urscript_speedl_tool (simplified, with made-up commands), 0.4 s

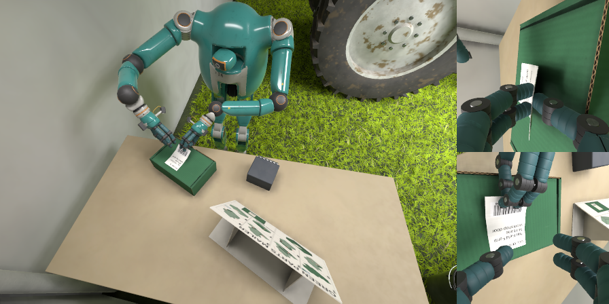R -259 696 522, 48 82 -32, 66 -58 -48, 43, tips 0 -30 146, 12 29 147, -12 30 147. L -210 784 556, -64 47 -62, 24 88 42, 0, tips 0 7 144, 12 -6 146, -12 -7 146. Base. Camera 898, 0 83 56, 100 0 0

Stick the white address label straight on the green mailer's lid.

right: speedl(in_tool([-0.035, -0.049, 0.177, -0.46, -0.07, -0.07]), a=5)
right: rq_move(199)
right: set_thumb([0.000, 0.009, -0.002])
right: set_index([0.000, -0.007, -0.001])
right: set_middle([0.000, -0.006, -0.001])
left: speedl(in_tool([0.000, -0.001, 0.000, 0.00, 0.00, 0.00]), a=5)
left: rq_move(254)
left: set_thumb([0.000, 0.000, 0.000])
left: set_index([0.000, 0.001, -0.003])
left: set_middle([0.000, 0.000, 0.000])
set_base([0.000, 0.000, 0.000])
